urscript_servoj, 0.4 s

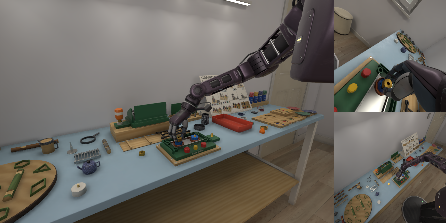R joints 39 59 -69 93 89 -37 -44, 436 -217 58, 0 -1 -100, 48 88 -1, 16, tips 12 26 104, 21 55 105, 4 54 105, -8 34 51, -18 33 46. Torso joints 752. Base. Camera 144 316 355, 52 -80 -29, -84 -55 -1
servoj([0.6813, 1.0371, -1.2097, 1.6191, 1.5584, -0.6501, -0.7660])
rq_move(205)
set_thumb([0.012, 0.026, 0.104])
set_index([0.021, 0.055, 0.105])
set_middle([0.004, 0.054, 0.105])
set_ring([-0.008, 0.034, 0.051])
set_little([-0.018, 0.033, 0.046])
set_torso([0.752])
set_base([0.000, 0.000, 0.0000])

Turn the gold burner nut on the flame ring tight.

servoj([0.3050, 0.9735, -0.8364, 1.8860, 0.5280, -0.8054, 0.5872])
rq_move(251)
set_thumb([0.014, 0.045, 0.097])
set_index([0.019, 0.046, 0.102])
set_middle([0.004, 0.045, 0.101])
set_ring([-0.008, 0.034, 0.049])
set_little([-0.018, 0.033, 0.044])
set_base([0.000, 0.000, -0.0002])
